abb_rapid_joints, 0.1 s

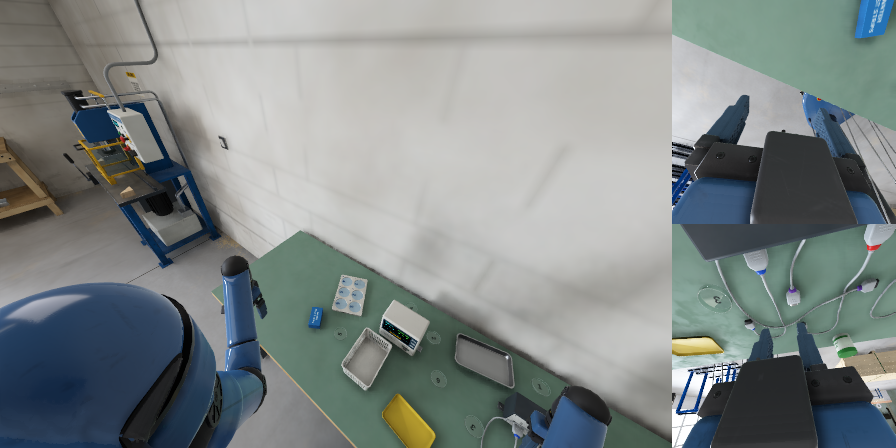R joints 26 17 72 -6 -111 -14, 409 -401 925, -37 8 -93, -23 -97 1, 36. L joints 44 13 100 0 -113 -44, 386 511 1032, 0 0 -100, 0 -100 0, 94. Torso joints 845. Base. Camera 108 37 1784, 71 34 -62, 43 -90 0
T_ROB_R: MoveAbsJ [26.4,17.0,72.2,-5.6,-110.6,-14.3], vmax, fine, tool0;
T_ROB_R: g_MoveTo 36.5;
T_ROB_L: MoveAbsJ [44.1,13.2,100.0,0.0,-113.2,-44.1], vmax, fine, tool0;
T_ROB_L: g_MoveTo 94.0;
Set_torso [845.0];
Set_base [0.0,0.0,0.0];

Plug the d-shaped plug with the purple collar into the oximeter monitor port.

T_ROB_R: MoveAbsJ [28.6,20.6,60.4,-7.0,-103.6,-15.8], vmax, fine, tool0;
T_ROB_L: MoveAbsJ [44.2,13.2,99.9,0.0,-113.2,-44.2], vmax, fine, tool0;
Set_base [-0.1,-0.1,0.0];
